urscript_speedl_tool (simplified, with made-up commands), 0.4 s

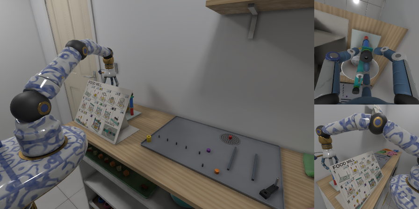R -338 324 1103, 0 100 1, 78 -1 62, 43, tips 0 -29 146, 26 15 146, -26 14 147. Base. Camera 504, 0 38 92, 100 0 0

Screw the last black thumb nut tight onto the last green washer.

speedl(in_tool([0.000, -0.001, -0.001, 0.01, 0.01, -2.22]), a=5)
rq_move(178)
set_thumb([0.000, 0.000, 0.000])
set_index([0.000, 0.000, 0.000])
set_middle([0.000, 0.000, 0.000])
set_base([0.000, 0.000, 0.000])
